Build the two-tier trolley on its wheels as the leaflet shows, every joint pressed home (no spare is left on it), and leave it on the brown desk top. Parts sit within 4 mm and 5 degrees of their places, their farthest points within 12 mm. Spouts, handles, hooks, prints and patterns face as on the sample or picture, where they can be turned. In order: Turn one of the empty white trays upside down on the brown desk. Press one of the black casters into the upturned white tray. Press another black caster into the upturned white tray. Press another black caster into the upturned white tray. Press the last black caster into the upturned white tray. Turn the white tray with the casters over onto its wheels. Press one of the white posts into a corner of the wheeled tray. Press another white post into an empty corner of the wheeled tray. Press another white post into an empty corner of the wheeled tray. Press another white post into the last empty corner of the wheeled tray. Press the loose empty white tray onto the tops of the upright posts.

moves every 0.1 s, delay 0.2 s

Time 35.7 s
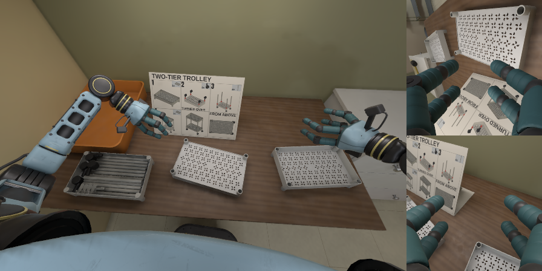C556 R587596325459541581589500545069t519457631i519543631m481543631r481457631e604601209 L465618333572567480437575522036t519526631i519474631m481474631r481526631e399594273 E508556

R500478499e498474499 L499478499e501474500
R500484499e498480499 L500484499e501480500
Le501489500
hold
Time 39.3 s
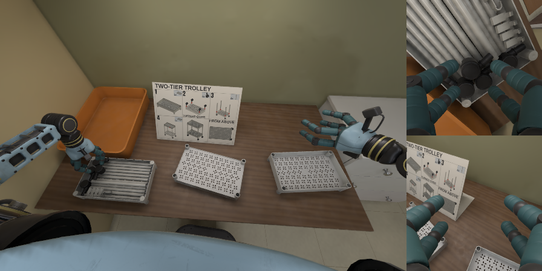C556 R587598325459542581589500545069t519457631i519543631m481543631r481457631e604602209 L386657317499598481436485425036t519526631i519474631m481474631r481526631e382578255 E508556

L500510499500498500500
L500521499500495499500
L500528499501495499500
L500528499501496499500
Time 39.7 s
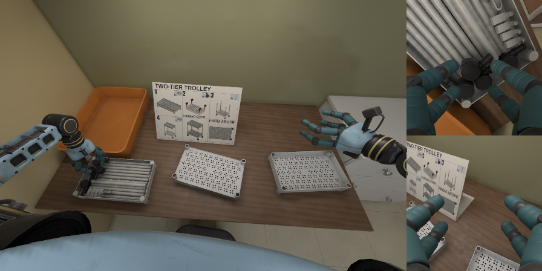C556 R587598325459541581589500545069t519457631i519543631m481543631r481457631e604602209 L386658317499598481436484425036t519526631i519474631m481474631r481526631e382579255 E508556

L499526499
L500522498
L500515499
hold
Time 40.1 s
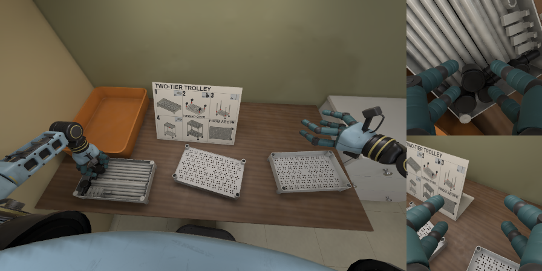C556 R587598325459541581589500545069t519457631i519543631m481543631r481457631e604602209 L386668317501598481440485421036t519526631i519474631m481474631r481526631e385585256 E508556

hold
Lt500495500i500505500m500504500r500495500
hold
L500499499500499500500t500495500m500504500r500495500
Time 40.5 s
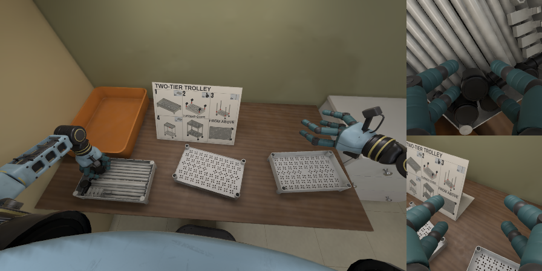C556 R587598325459541581589500545069t519457631i519543631m481543631r481457631e604602209 L386672317501598481440486421036t519526631i519474631m481474631r481526631e387587257 E508556

Lt500495500i500504500m500504500r500495500
Lt500495500i500504500m500504500r500495500
Lt500495500i500504500m500504500r500495500
Lt500495500i500504500m500504500r500495500
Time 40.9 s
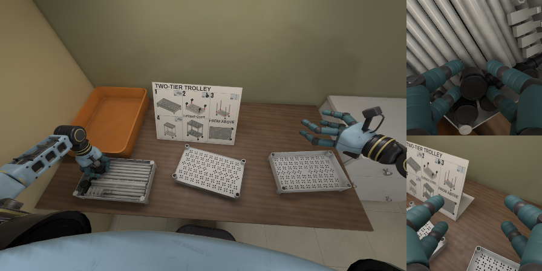C556 R587598325459541581589500545069t519457631i519543631m481543631r481457631e604602209 L386672317501598481440485421025t519520631i519479631m481478631r481521631e387587257 E508556

Lt500495500i500504500m500504500r500495500
Lt500495500i500499500m500504500r500499500
Lt500499500i500501500m500501500r500498499
Lt500489495i500519492m500518492r500480491
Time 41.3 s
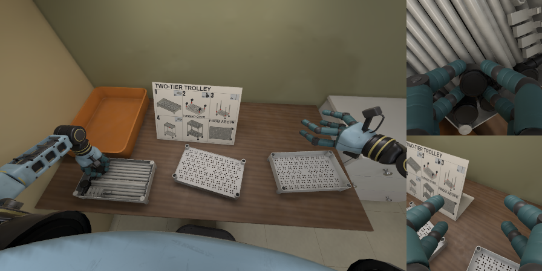C556 R587598325459541581589500545069t519457631i519543631m481543631r481457631e604602209 L386672317501598481441485421015t519514631i519483631m481482631r481517632e387587257 E508556

Lt500478487i500536479m500534480r500464478
Lt500475485i500539475m500537476r500462475
L501494499t499481490i500531482m500530483r500470482
L501488499t498482490i500532481r500474484
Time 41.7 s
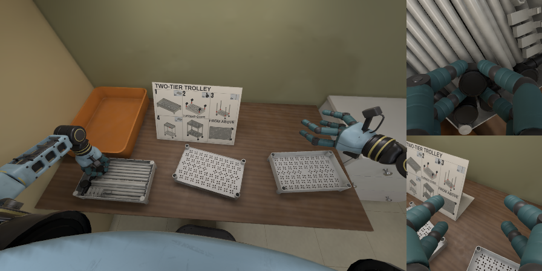C556 R587598325459541581589500545069t519457631i519543631m481543631r481457631e604602209 L386672317501598481441485421009t519510630i519485630m481486630r481512630e387587257 E508556

L500479499
L500474499
L500471499
L501473499t498481489i500534479m500530481r500472482
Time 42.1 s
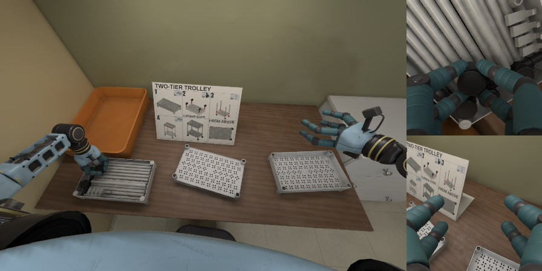C556 R587598325459541581589500546069t519457631i519543631m481543631r481457631e604602209 L386668317501598481441486421008t520509629i519485630m481488630r481509629e385585256 E508556

L501481499t498479488i500536477m500531479r500470480
Lt498477486i500539473m500535475r500467477
L500496499t498475484i500542469m500537472r500465473
hold
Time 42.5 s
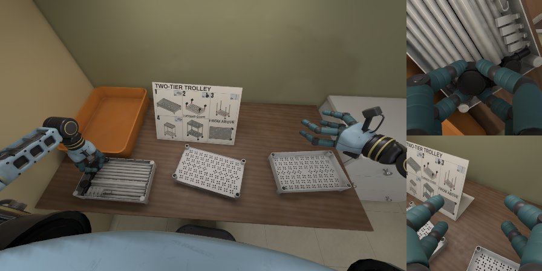C556 R587598325459541581589500546069t519457631i519543631m481543631r481457631e604602209 L386660317501598481441486421008t520509629i519485630m481488630r481509629e382580255 E508556

Lr500465474
Lt498476485
hold
L502490499501500501500
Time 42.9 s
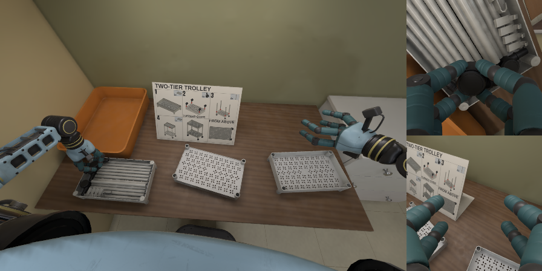C556 R587598325459541581589500545069t519457631i519543631m481543631r481457631e604602209 L386659317501598481441485421007t520509628i519485630m481488630r481508629e382579255 E508556

L505479500501500502500
L518474502505498505500
L534477505509496509500
L547484507513495513500
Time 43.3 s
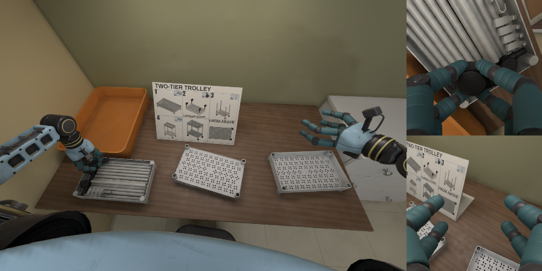C556 R587598325459541581589500546069t519457631i519543631m481543631r481457631e604602209 L386658317500598482441485421007t520509628i519485630m481488629r481508629e381577255 E508556

L554490508515494514500
L556493508515493514500
L557494509516493514500
L559495509517494514500
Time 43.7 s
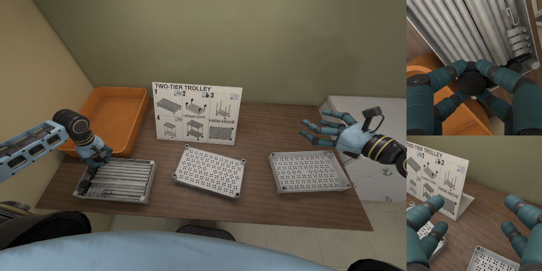C556 R587598325459541581589500545069t519457631i519543631m481543631r481457631e604602209 L397651319490599491446487417007t520509628i519485630m481488629r481508628e380575254 E508556

L562495509518495513500
L565495509520496511500i501542468r501466475
L567496508521497509500
L568496507522499507500
